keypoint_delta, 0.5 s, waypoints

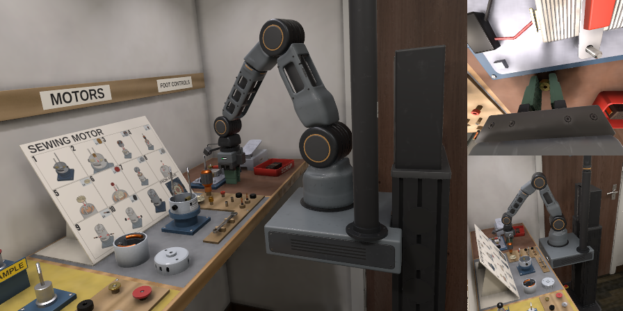R -38 356 1172, -1 100 1, 42 0 91, 17. Base. Camera 1230, -2 23 97, 99 10 0

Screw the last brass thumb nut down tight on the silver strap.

R486445528507499516493499485 B500500500
